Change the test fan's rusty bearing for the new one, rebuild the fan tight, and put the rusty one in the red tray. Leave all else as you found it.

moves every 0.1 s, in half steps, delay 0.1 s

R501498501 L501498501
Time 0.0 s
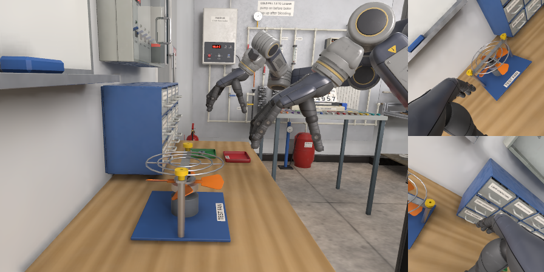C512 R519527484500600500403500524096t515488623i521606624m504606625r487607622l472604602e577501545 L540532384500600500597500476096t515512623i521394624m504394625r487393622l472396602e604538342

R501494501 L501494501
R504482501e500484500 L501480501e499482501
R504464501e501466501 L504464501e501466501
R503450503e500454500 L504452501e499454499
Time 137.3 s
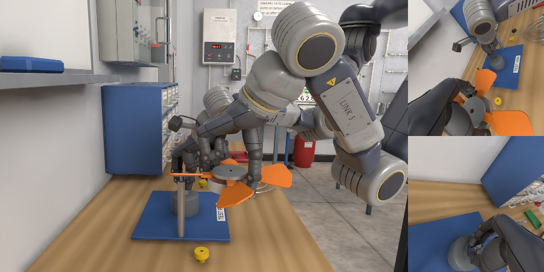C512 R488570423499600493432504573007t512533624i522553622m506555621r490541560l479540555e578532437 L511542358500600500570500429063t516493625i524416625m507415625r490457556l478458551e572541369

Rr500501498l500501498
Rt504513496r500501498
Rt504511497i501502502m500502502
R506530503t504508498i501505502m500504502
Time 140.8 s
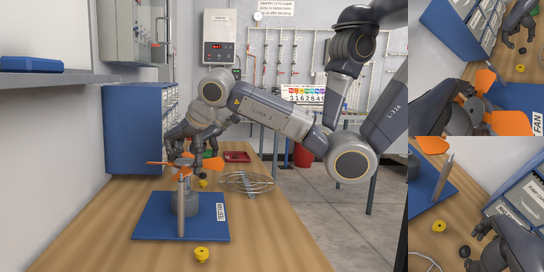C512 R500576490500600500401500484043t515518624i524576625m506576625r490541566l479539560e592549466 L489558423500600500569500428062t515493624i524416625m506415625r490457556l478458551e573539388

R503502500
R501522501 L503500500
R502542504 L503504500500498500500
R502548504 L503508500
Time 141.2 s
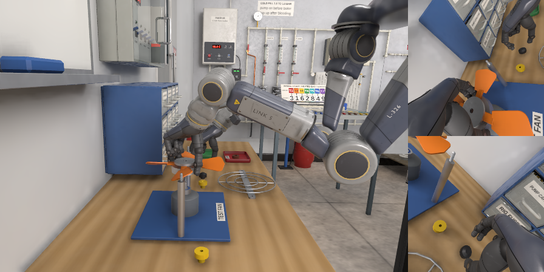C512 R500579490500600500401500484043t515518624i524576625m506576625r490541566l479539560e593549466 L489558423500600500569500428062t515493624i524416625m506415625r490457556l478458551e573539388

R501542501t500504500i500496500m500496500 L501508499
R503526500t500512500i500488500m500488500 L501508499
R503512500i500488500m500488500 L501508499
Rt500510500i500494500m500493500
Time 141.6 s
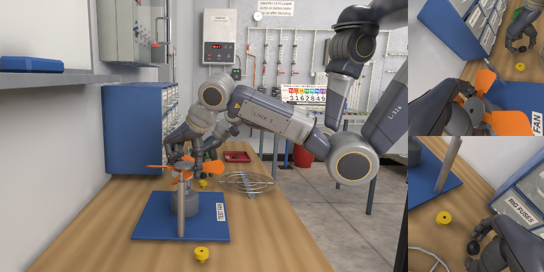C512 R500587490500600500401500484028t515525624i524568626m507568625r490541566l479539560e595550467 L489561423500600500570500428062t515493624i524416625m506415625r490457556l478458551e574540387

Rt500499500m500499500
Rt501509497i499495498m500495497r500500499l500501499
Rt502519493i498490496m499490495r500500497l500500497
Rt502527490i498487495m499487494l501500497
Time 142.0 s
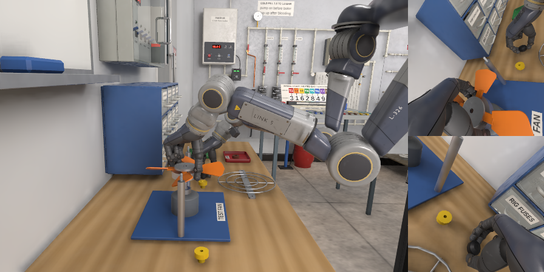C512 R500587490500600500401500484021t516528624i524564625m507565625r490541565l479539559e595550467 L489561423500600500570500428062t515493624i524416625m506415625r490457556l478458551e574540387

Rt501522492i498490497m499489496r500500497l501500497
Rt501517495i499492498m500491497r500500497l501501497
L503494500
Rt500516495r500500497l500500498
